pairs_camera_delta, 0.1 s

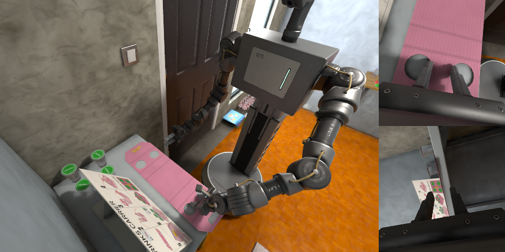R -141 98 1084, -69 47 -55, -5 72 69, 34. L 32 343 809, -49 31 82, 66 -48 57, 38. Base. Camera 1581, 6 -73 -69

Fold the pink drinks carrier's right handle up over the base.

R: position x=-1 y=+0 z=-1 rotation rx=-0.1 ry=-0.3 rz=+0.3 | L: position x=+34 y=-1 z=+2 rotation rx=+0.5 ry=-0.4 rz=-0.3 grip=-4
